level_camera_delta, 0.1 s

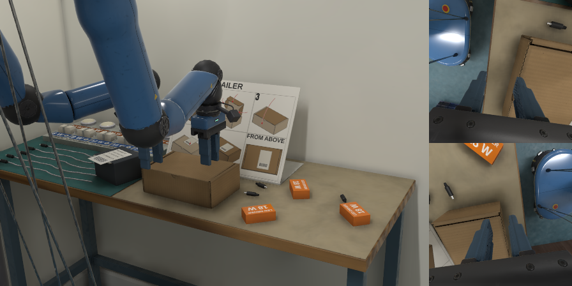R -29 519 1369, 0 100 0, -53 0 -85, 28. L -191 546 1429, 0 100 0, 53 0 85, 44. Base. Camera 670, -1 33 94, 100 3 0

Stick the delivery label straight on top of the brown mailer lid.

R499500500 L499486499508501492500 B500500500
